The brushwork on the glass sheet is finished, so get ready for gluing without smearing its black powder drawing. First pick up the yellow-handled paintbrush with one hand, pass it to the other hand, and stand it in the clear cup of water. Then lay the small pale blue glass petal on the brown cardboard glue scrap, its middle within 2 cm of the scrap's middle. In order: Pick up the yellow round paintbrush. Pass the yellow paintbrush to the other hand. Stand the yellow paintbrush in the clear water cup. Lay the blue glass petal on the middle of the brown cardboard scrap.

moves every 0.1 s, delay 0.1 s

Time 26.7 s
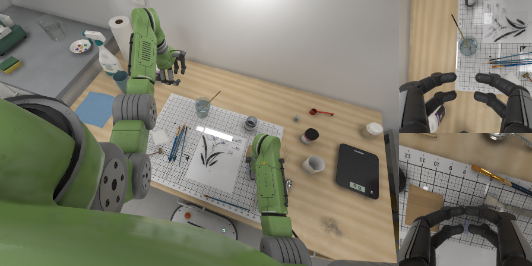C563 R566700311512599499492500400000t518492630i518505630m482511631r482489630e554634234 L480649395531595500467511406030t518523631i518477631m482477631r482523631e461602319

R513480522
R518488532
R518497534
R517504531
R514507524
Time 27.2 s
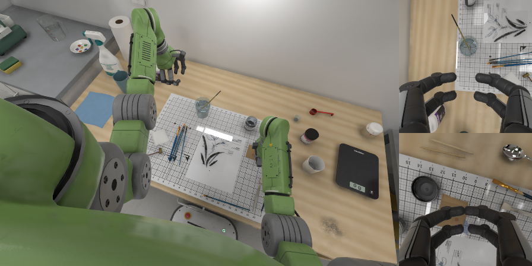C563 R574696325512599498492499400000t518492630i518505630m482511630r482489630e557631249 L480649395531595500467511406030t518523631i518477631m482477631r482523631e461603319

R509509513
R504509504
R500507499
hold
hold
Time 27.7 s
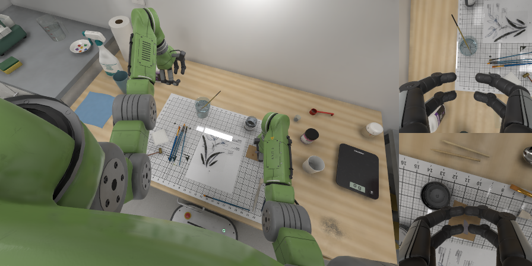C563 R576699329512599499492500400000t518492630i518505630m482511630r482489630e558632254 L480649395531595500467511406030t518523631i518477631m482477631r482523631e461603319

hold
hold
R499504499
R498509499
R498511499
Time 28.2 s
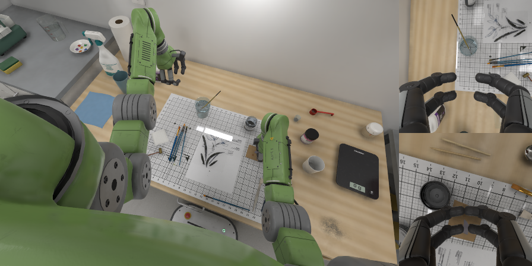C563 R576701329512599499492499400000t518492630i518505630m482511630r482489630e558632254 L480649395531595500467511406030t518523631i518477631m482477631r482523631e461603319

R499509500
R500507499
R501504499
hold
hold
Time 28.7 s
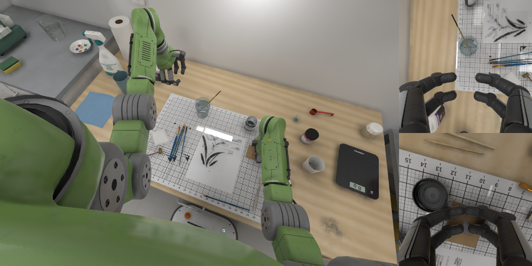C563 R576705329512599499492500400000t518492630i518505630m482511630r482489630e558633254 L480649395531595500467511406030t518523631i518477631m482477631r482523631e461603319

R500500499
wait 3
Rt500499500i500501500m500499499r500501499
R500499499t500491501i500510501m500507500r500493500
R500498499t500482502i500521501m500515500r500484500
R500497499t500480502i500523501m500518501r500482501
R500496499t500486500
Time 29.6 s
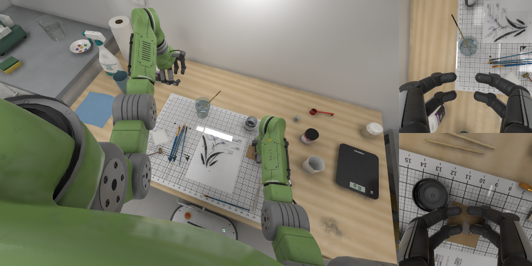C563 R575705329512599499492500400014t518484631i518513631m482517630r482484630e558633254 L480649395531595500467511406030t518523631i518477631m482477631r482523631e461603319

R500494499m500507500r500493500
R501487499
R501480499
R500469498
R500461499
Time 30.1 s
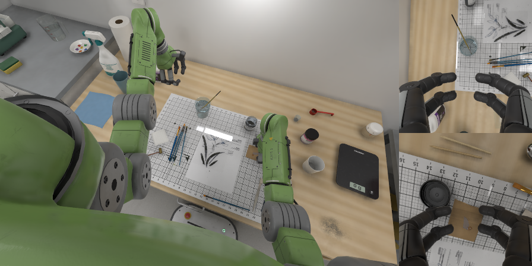C563 R575698329512599499492500400045t518470631i518530631m482530631r482470631e557631253 L480649395531595500467511406030t518523631i518477631m482477631r482523631e461603319

R500461499
R500467499
R500475499
R501481500
R501490499
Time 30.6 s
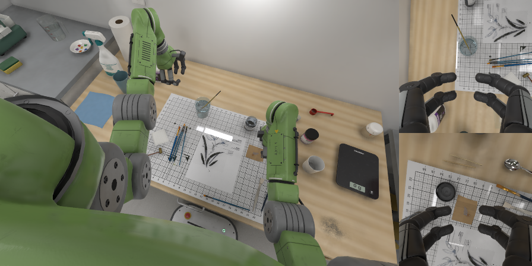C563 R575681329512599499492500400045t518470631i518530631m482530631r482470631e558627254 L480649395531595500467511406030t518523631i518477631m482477631r482523631e461603319

hold
hold
hold
hold
hold
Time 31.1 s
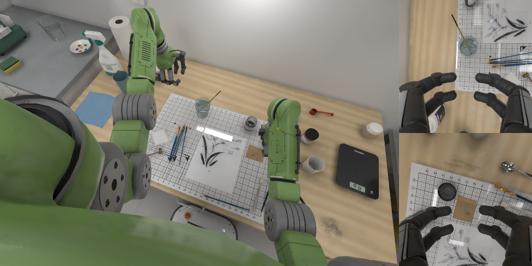C563 R576680329512599499492500400045t518470631i518530631m482530631r482470631e558626254 L480649395531595500467511406030t518523631i518477631m482477631r482523631e461603319

hold
hold
hold
hold
hold
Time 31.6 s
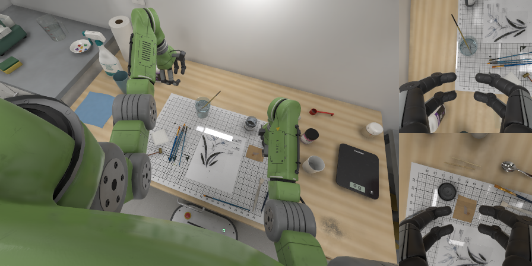C563 R576680329512599499492500400045t518470631i518530631m482530631r482470631e558626254 L480649395531595500467511406030t518523631i518477631m482477631r482523631e461603319

done
